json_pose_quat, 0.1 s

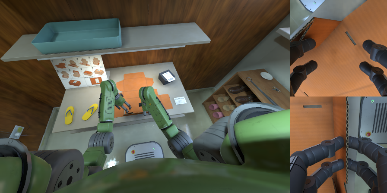R 391 -62 72, 1 0 -100, -100 0 -1, 0, tips 19 2 142, 18 15 144, -18 15 144, -18 2 142. L 437 109 69, -16 -20 -97, 61 75 -26, 66, tips 19 41 146, 18 -40 147, -18 -41 146, -18 41 146. Base. Camera 99 -10 783, 51 -7 -86, -14 -99 0
{"right": {"position": [0.391, -0.062, 0.072], "rotation": [0.002, -0.708, 0.706, -0.002], "gripper": 0.000, "thumb": [0.019, 0.002, 0.142], "index": [0.018, 0.015, 0.144], "middle": [-0.018, 0.015, 0.144], "ring": [-0.018, 0.002, 0.142]}, "left": {"position": [0.437, 0.109, 0.069], "rotation": [0.044, -0.330, -0.935, 0.123], "gripper": 0.066, "thumb": [0.019, 0.041, 0.146], "index": [0.018, -0.040, 0.147], "middle": [-0.018, -0.041, 0.146], "ring": [-0.018, 0.041, 0.146]}, "base": [0.000, 0.000, 0.000]}

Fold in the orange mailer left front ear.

{"right": {"position": [0.391, -0.062, 0.070], "rotation": [0.002, -0.708, 0.707, -0.001], "thumb": [0.019, 0.016, 0.133], "index": [0.018, -0.015, 0.126], "middle": [-0.018, -0.011, 0.130], "ring": [-0.018, 0.027, 0.124]}, "left": {"position": [0.452, 0.119, 0.103], "rotation": [0.042, -0.326, -0.935, 0.132], "gripper": 0.070, "index": [0.018, -0.044, 0.147]}}
